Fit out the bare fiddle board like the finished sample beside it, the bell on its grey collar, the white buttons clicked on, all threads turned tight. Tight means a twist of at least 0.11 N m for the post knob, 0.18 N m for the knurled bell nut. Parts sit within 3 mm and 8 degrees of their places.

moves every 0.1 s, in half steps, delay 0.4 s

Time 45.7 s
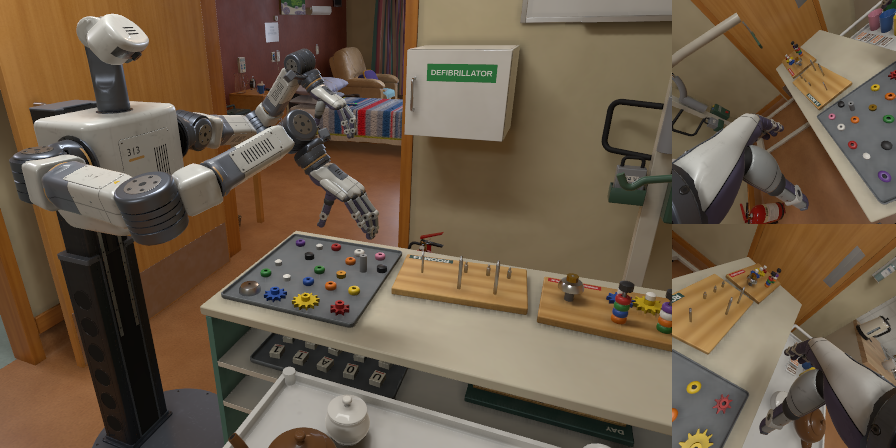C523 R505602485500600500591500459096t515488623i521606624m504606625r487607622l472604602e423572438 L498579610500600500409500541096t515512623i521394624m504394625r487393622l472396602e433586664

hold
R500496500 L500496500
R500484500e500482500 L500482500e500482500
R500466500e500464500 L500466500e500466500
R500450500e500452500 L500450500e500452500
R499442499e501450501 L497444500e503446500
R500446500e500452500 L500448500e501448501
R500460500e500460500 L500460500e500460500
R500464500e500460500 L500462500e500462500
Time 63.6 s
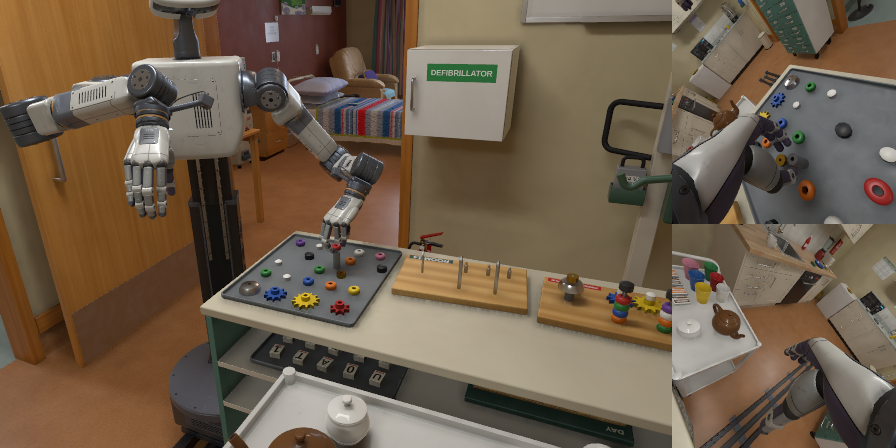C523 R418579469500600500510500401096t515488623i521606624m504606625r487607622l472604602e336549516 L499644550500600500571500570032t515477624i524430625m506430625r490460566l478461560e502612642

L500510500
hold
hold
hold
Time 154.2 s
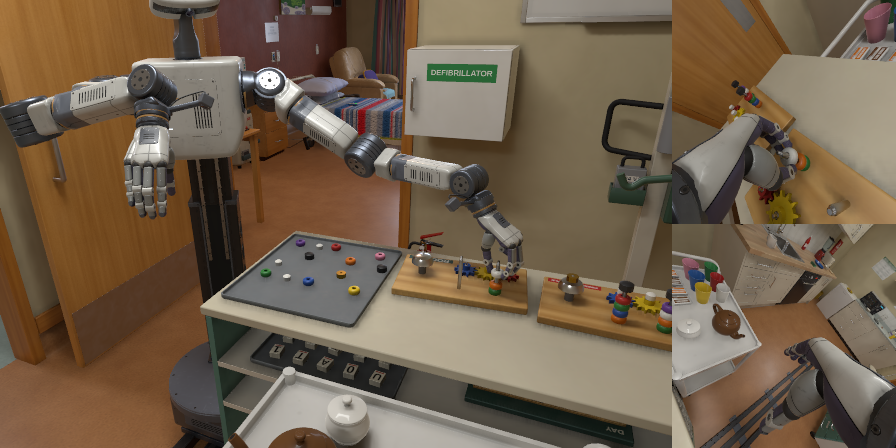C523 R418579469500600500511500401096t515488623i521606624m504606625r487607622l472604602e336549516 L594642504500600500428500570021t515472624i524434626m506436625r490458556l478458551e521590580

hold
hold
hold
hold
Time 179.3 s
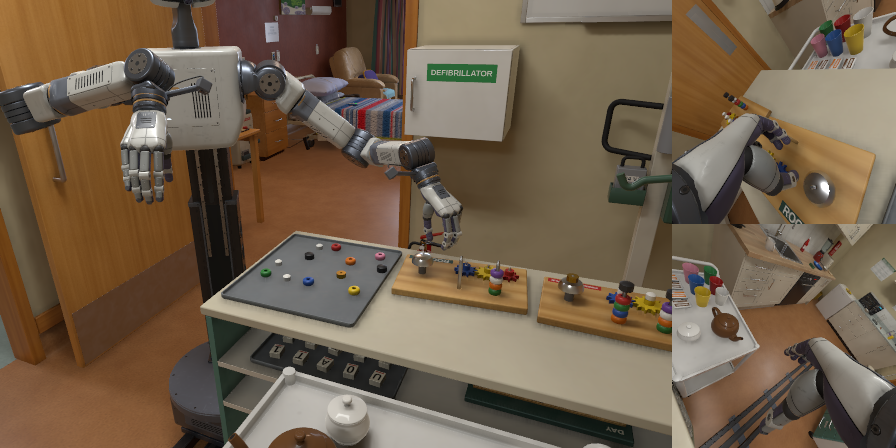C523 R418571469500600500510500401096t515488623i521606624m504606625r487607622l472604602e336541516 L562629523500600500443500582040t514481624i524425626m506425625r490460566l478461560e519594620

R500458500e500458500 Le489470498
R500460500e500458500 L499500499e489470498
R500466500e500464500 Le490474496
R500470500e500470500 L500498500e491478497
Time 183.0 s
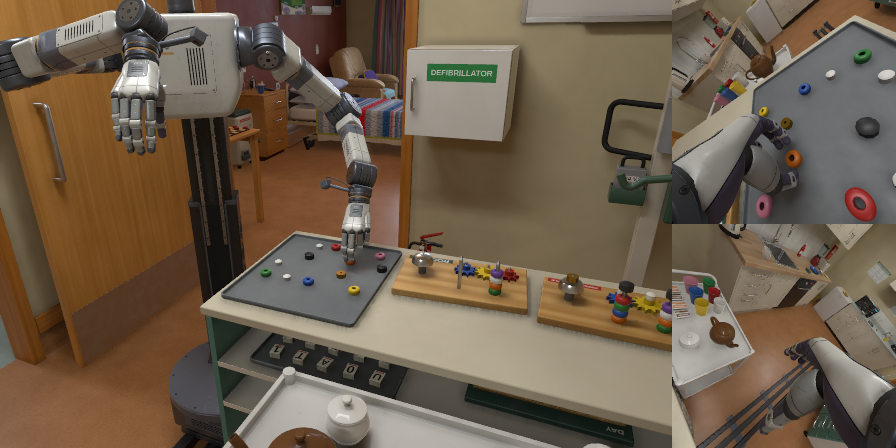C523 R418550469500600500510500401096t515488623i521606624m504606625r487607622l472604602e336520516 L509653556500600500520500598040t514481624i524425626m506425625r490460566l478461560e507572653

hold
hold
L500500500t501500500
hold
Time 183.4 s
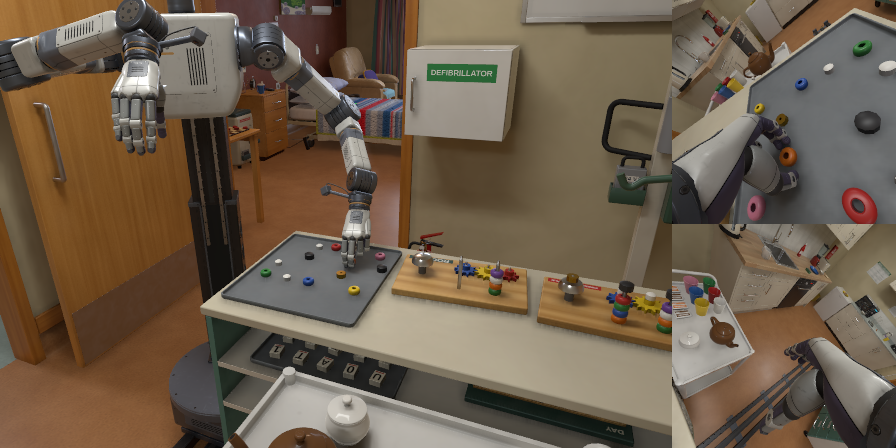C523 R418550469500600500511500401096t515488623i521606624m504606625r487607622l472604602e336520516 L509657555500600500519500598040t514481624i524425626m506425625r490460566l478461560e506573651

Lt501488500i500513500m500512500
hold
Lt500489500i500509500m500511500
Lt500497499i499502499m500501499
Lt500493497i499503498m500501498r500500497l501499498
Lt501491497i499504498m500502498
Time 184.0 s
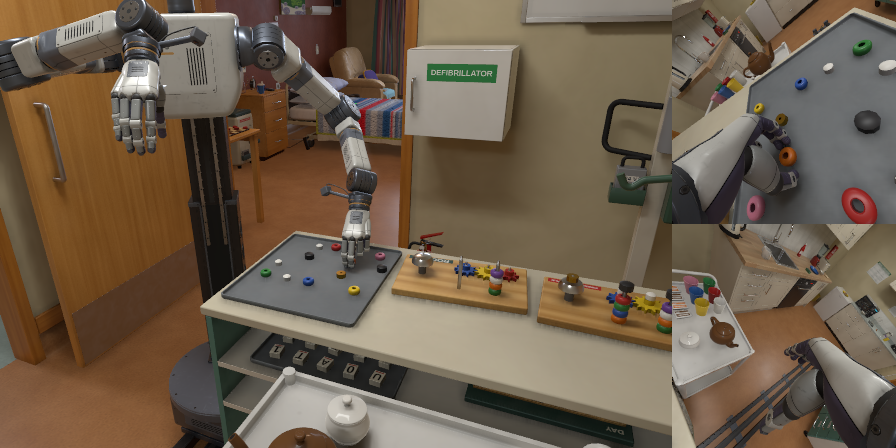C523 R418550469500600500511500401096t515488623i521606624m504606625r487607622l472604602e336520516 L509657555500600500520500598037t515479624i524427626m506427625r490460566l478461560e506573651

L503484497t501494498m500502499l501499497
L507452495t501494499i499505499m500503499r500500497
L525434482500494500500l500500498
L552436464500482500500r500500497l500500498
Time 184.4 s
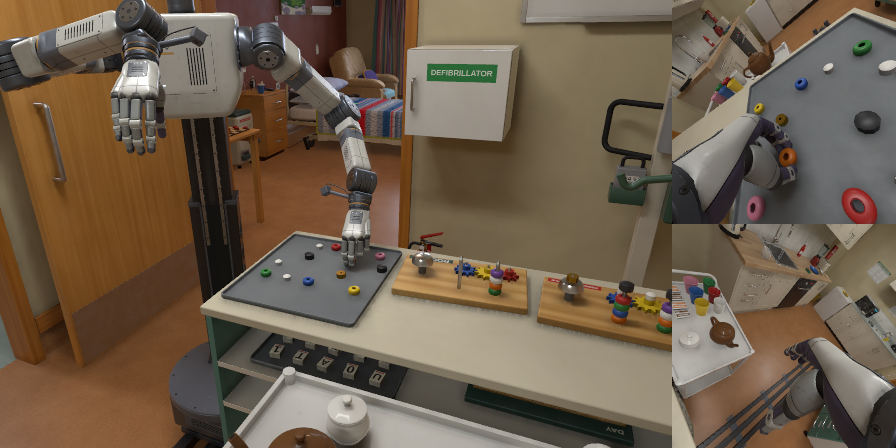C523 R418550469500600500511500401096t515488623i521606624m504606625r487607622l472604602e336520516 L509657556500600500520500598023t515473624i524434626m507434625r490460566l478461559e506573651

L577448446500474500500
L587458439500472500500t501493498i500504499r500499497l500499498
L590462436500472500500
L588462437501472499500
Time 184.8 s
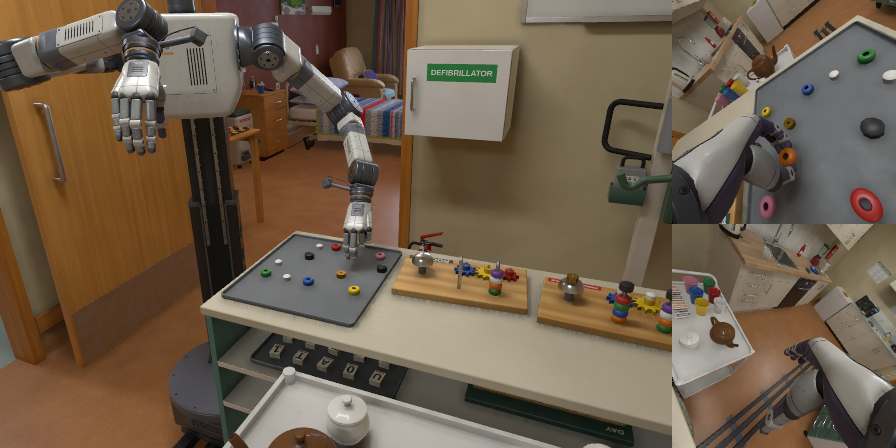C523 R418550469500600500511500401096t515488623i521606624m504606625r487607622l472604602e336520516 L511650554500600500518500598023t515472624i523434625m507435625r490459562l479460556e508570652

L590460439501472499500t501493499r500499498l500499498
L590460439500472500500
L590462439499472499500
L588462437499472499500
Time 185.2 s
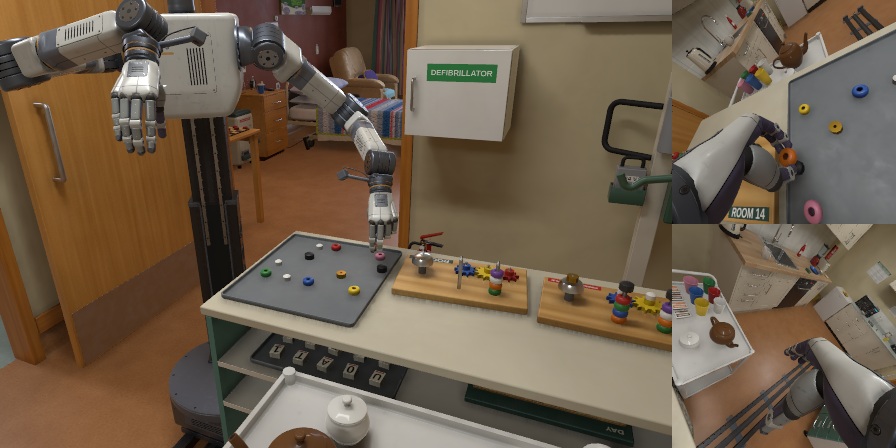C523 R418550469500600500510500401096t515488623i521606624m504606625r487607622l472604602e336520516 L527640543499600500500500600022t515472624i524435625m507435625r490459559l478459554e512572644

L587464439500474500500t501492498i499505499r500499499
L590460439501472499500t501493498i499504499
L588466440501472499500t501492498i499505499
L586472440499472499500t501491498m499503499l500500499
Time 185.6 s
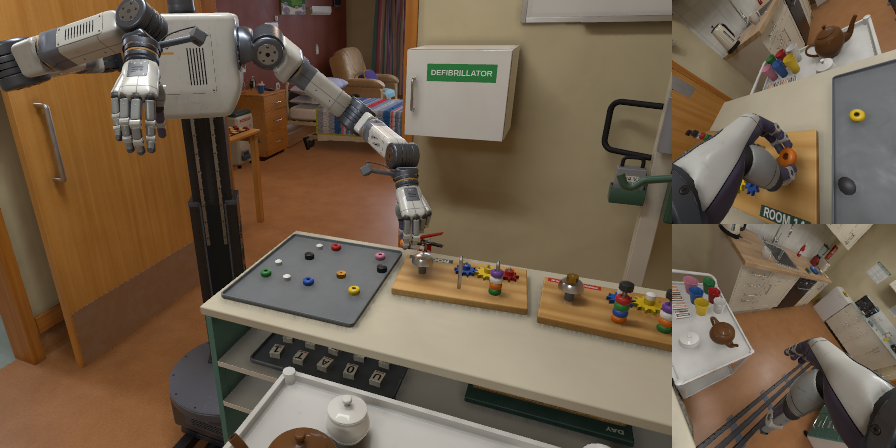C523 R418550469500600500510500401096t515488623i521606624m504606625r487607622l472604602e336520516 L546632530500600500480500598022t515472624i524435625m507435625r490458557l478458552e517572631

L568496451499478499500t501489497i499506498m499504499
L540528469500488497500
L514542488501496499500i499507498m500504499
L501530499
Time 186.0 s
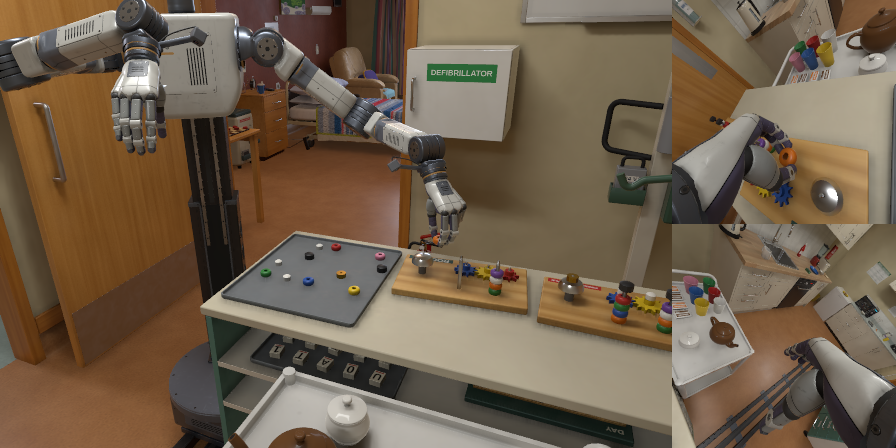C523 R418550469500600500510500401096t515488623i521606624m504606625r487607622l472604602e336520516 L564625518499600500461499592022t515472624i524434625m507435625r490457556l478458552e521570614

L501510501
Lt501492498i499506499m500503499
L500502500t501494499l501500500
hold
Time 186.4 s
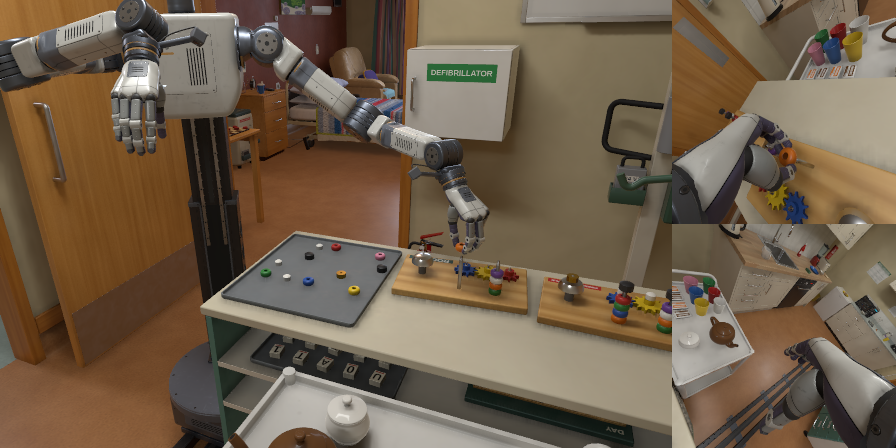C523 R418550469500600500510500401096t515488623i521606624m504606625r487607622l472604602e336520516 L574628511499600500452499588022t515471624i524434625m506435625r490457556l478458551e521571602

Li499505499m500502500
hold
hold
L500502500
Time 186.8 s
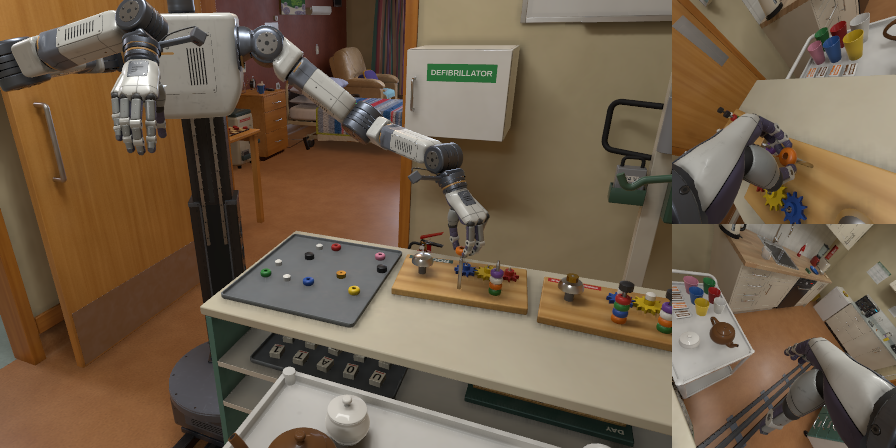C523 R418550469500600500511500401096t515488623i521606624m504606625r487607622l472604602e336520516 L574629511500600500452500588022t515471624i524434626m506435625r490457556l478458551e520571601

L500504500
L500506500
L500506500
L500508500
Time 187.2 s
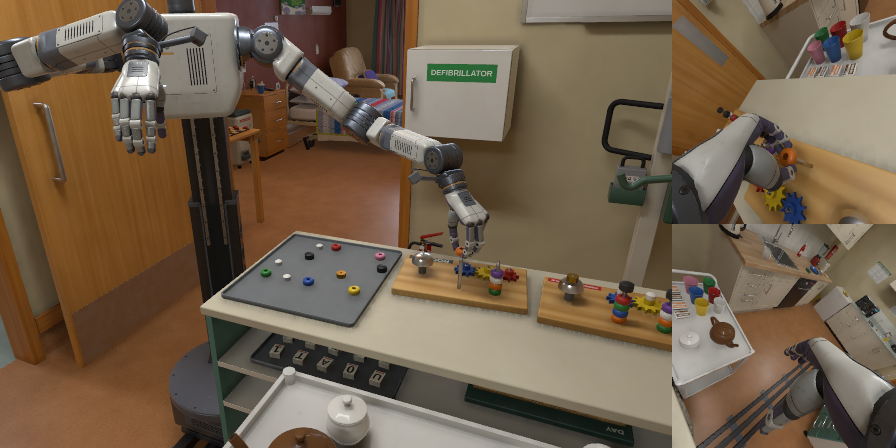C523 R418550469500600500511500401096t515488623i521606624m504606625r487607622l472604602e336520516 L574629511500600500452500588022t515472624i524434626m506435625r490457556l478458551e520571601

L500508500
L500506500
L499504499
hold
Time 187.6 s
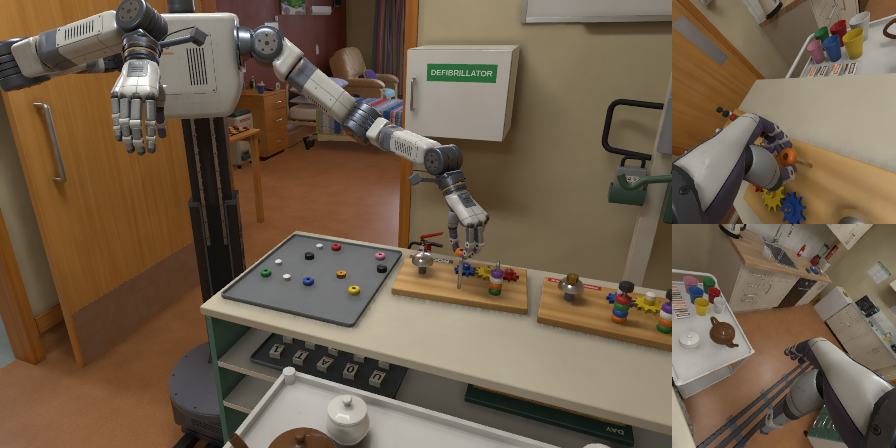C523 R418550469500600500510500401096t515488623i521606624m504606625r487607622l472604602e336520516 L574630511500600500452500588022t515472624i524434626m506435625r490457556l478458551e520571601

L500502500
hold
hold
hold
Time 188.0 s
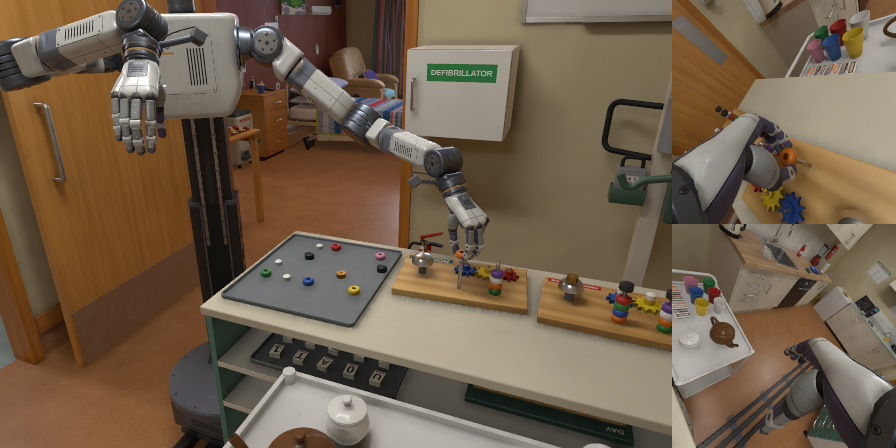C523 R418550469500600500510500401096t515488623i521606624m504606625r487607622l472604602e336520516 L574632511500600500452500588022t515472624i524434626m506435625r490457556l478458551e519572601

L500524500
L500548500
L499568499
L500570500
L500568500
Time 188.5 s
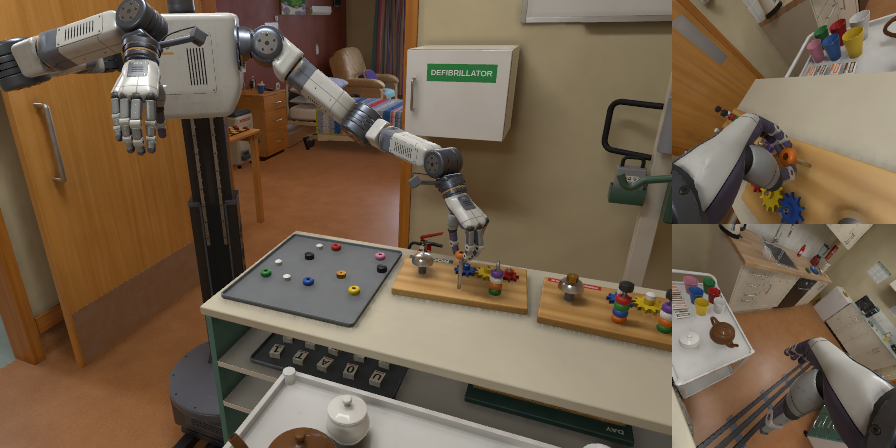C523 R418550469500600500511500401096t515488623i521606624m504606625r487607622l472604602e336520516 L574632511500600500452500588022t515472624i524434626m506435625r490457556l478458551e519572600

L500556500
L500538500
L499522501
L500508500
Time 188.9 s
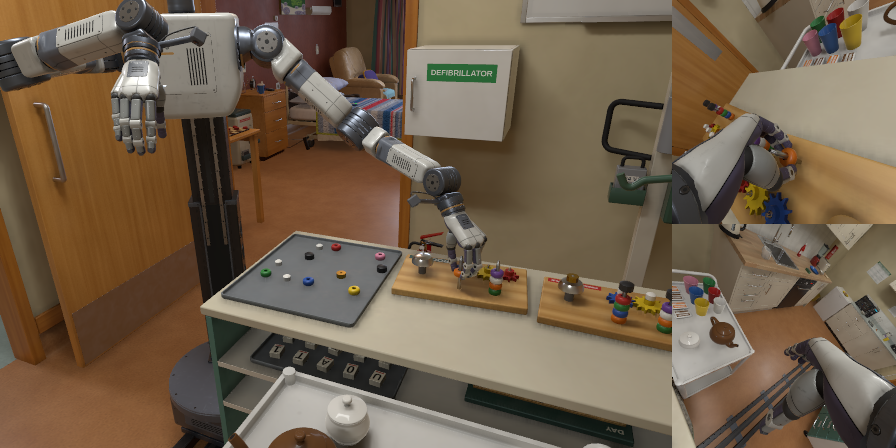C523 R418550469500600500510500401096t515488623i521606624m504606625r487607622l472604602e336520516 L574645511499600500452499588022t515472624i524434626m506435625r490457556l478458551e516574596

hold
hold
hold
Lt500496499i500503499m500501499
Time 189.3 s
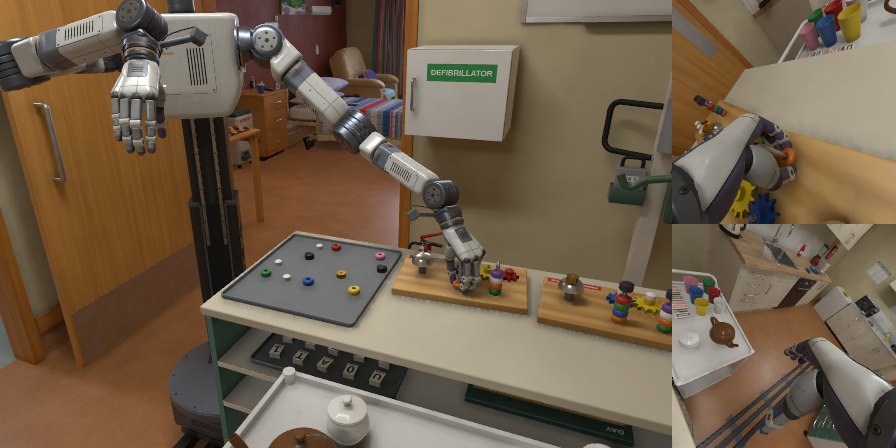C523 R418550469500600500511500401096t515488623i521606624m504606625r487607622l472604602e336520516 L574652511500600500452500588022t515472624i524434626m506435625r490457556l478458551e514575590

Lt501500500i500501500m500501500
Lt500502500i500498500m500498500
Lt500504500i500495500m500495500
Lt500508500i500490500m500490500r500501502l500501501
Li500492500m500492500r500502504l501503503
Li500496500r500501503l500502505
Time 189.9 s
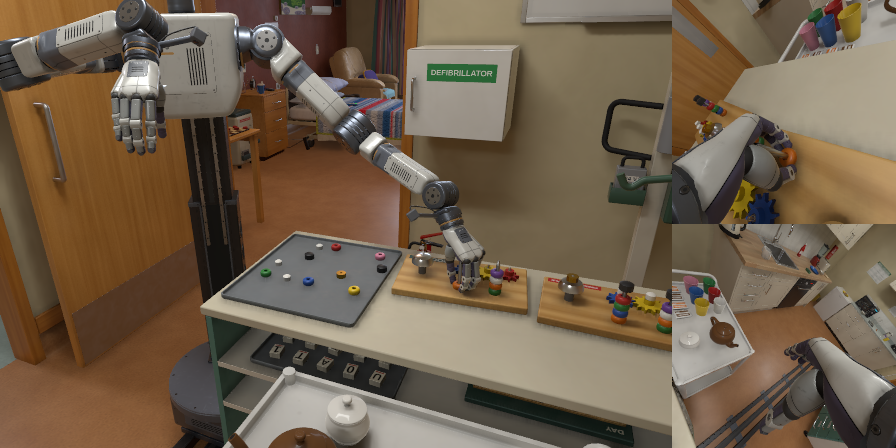C523 R418550469500600500511500401096t515488623i521606624m504606625r487607622l472604602e336520516 L574653511500600500452500588023t515473624i524434626m506435625r490457556l478458551e513575590

Lr500501506l500501503
Ll500500502
L500498500r500501505l501500502
L501478501r500500502
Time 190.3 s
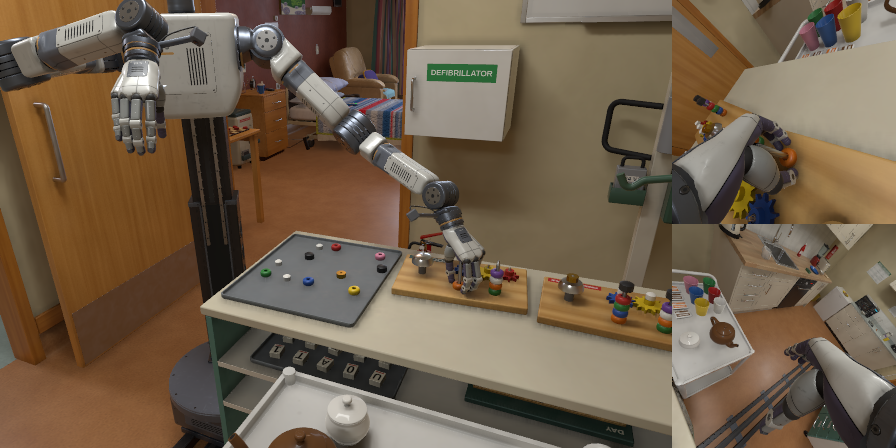C523 R418550469500600500510500401096t515488623i521606624m504606625r487607622l472604602e336520516 L574653511500600500452500588038t515479624i524426626m506427625r490458558l478459552e513575590

L501448501r500500502l500500502
L501418501l500500502
L500398500
L493390502l500500502
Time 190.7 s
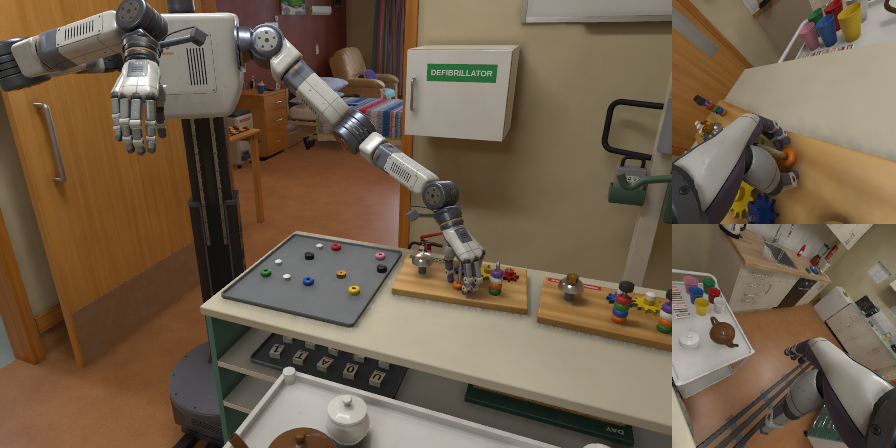C523 R418550469500600500510500401096t515488623i521606624m504606625r487607622l472604602e336520516 L574652511500600500452500588041t515481624i524425626m506425625r490459564l478461556e513575590

L477392504500504500500
L449424510500510500500
L418466514499520501500
L396504521500528503500
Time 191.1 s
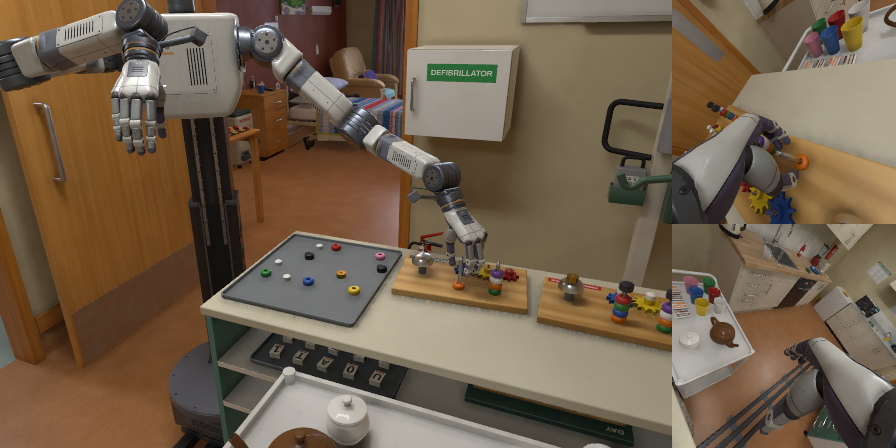C523 R418550469500600500511500401096t515488623i521606624m504606625r487607622l472604602e336520516 L574638511500600500452500588041t515481624i524425626m506425625r490459566l478461558e518573598

L388520521501530501500
L390526521500528500500
L389530520499528501500
L388530521500528503500
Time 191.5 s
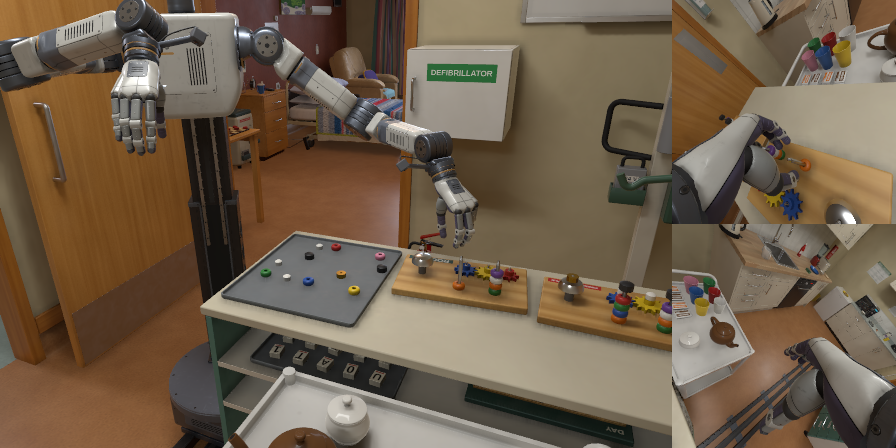C523 R418550469500600500511500401096t515488623i521606624m504606625r487607622l472604602e336520516 L565622512501600500458501591041t515481624i524425626m506425625r490459566l478461560e521571610

L389528520501528501500
L390528521500528500500e476518529
L390528521500528500500
L390528521500526503500
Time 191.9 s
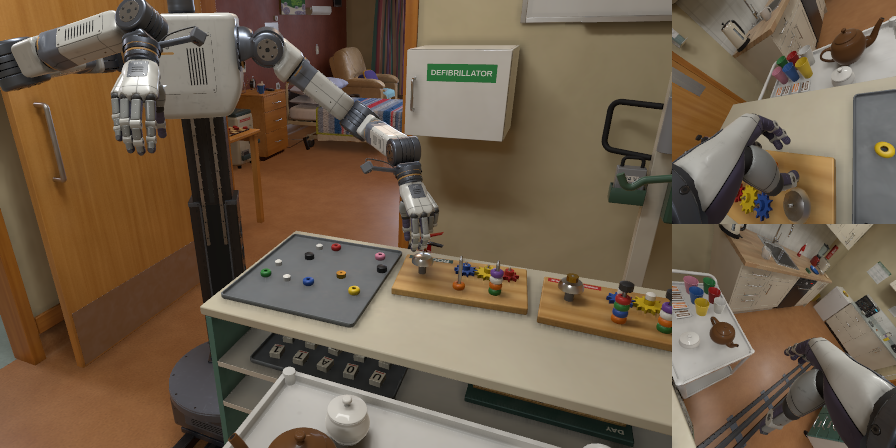C523 R418550469500600500511500401096t515488623i521606624m504606625r487607622l472604602e336520516 L542627517501600500477501597041t515481624i524425626m506425625r490459566l478461560e518574620

L392528520501526501500
L389528520500528500500
L390528521500528500500
L393530521500526503500
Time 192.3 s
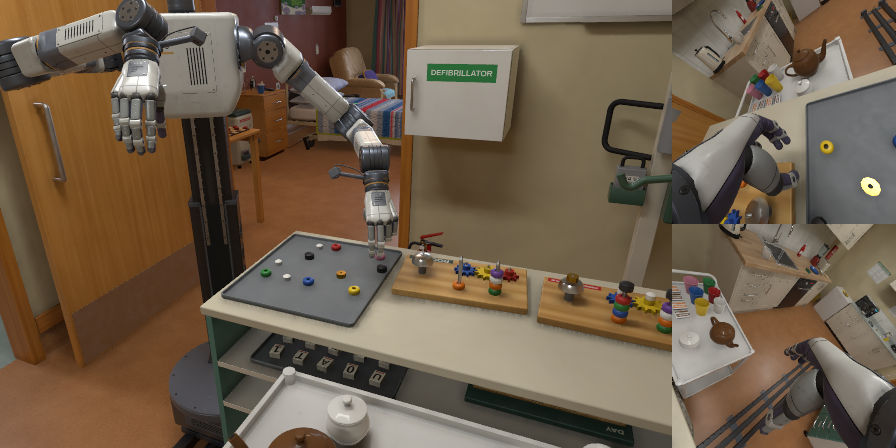C523 R418550469500600500511500401096t515488623i521606624m504606625r487607622l472604602e336520516 L519632521501600500496500600041t515481624i524425626m506425625r490459566l478461560e514577627

L399536521500526503500
L421546514500520500500
L455556507
L485548502
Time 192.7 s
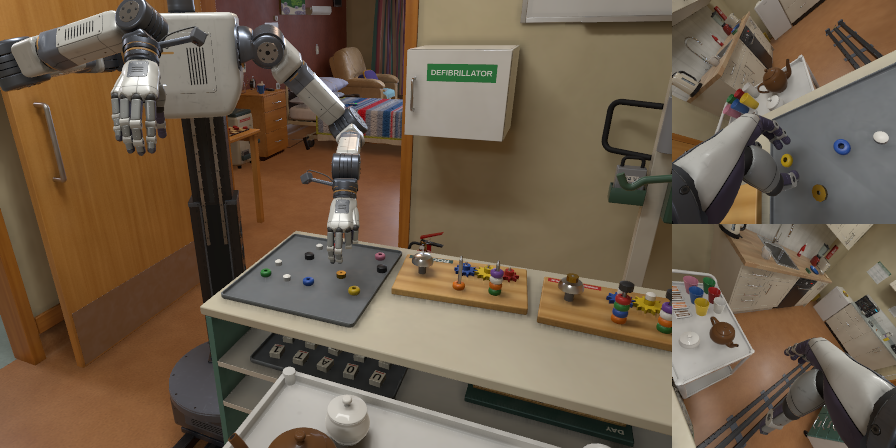C523 R418550469500600500511500401096t515488623i521606624m504606625r487607622l472604602e336520516 L497638525501600500516500599041t515481624i524425626m506425625r490459566l478461560e510580630

L497528500
hold
hold
hold
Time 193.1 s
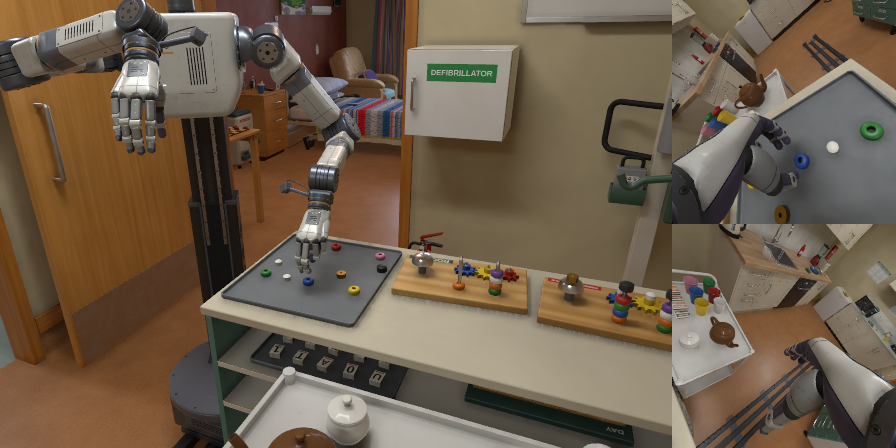C523 R417550469500600500510500401096t515488623i521606624m504606625r487607622l472604602e336520516 L481647528501600500529500596041t515481624i524425626m506425625r490459566l478461560e504585630

L501500501500502500500
L501502501
L501514501
L500526500
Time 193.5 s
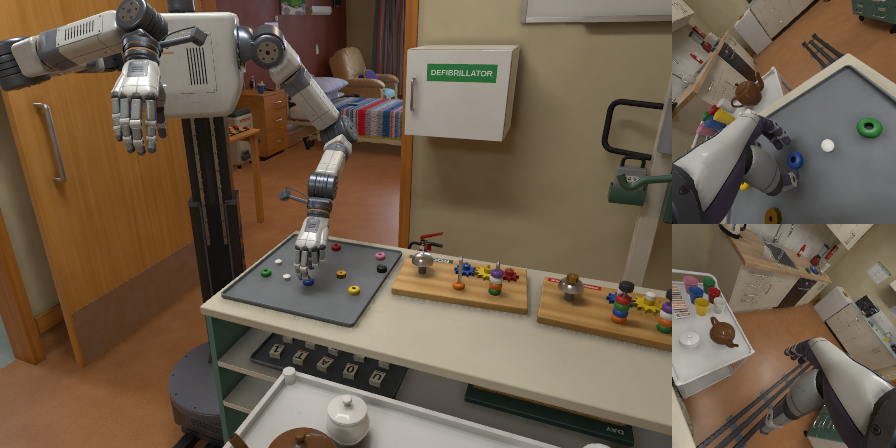C523 R418550469500600500511500401096t515488623i521606624m504606625r487607622l472604602e336520516 L480651528500600500529500596041t515481624i524425626m506425625r490459566l478461560e503586630

L500530500
L500526500
L500518500
L501510499
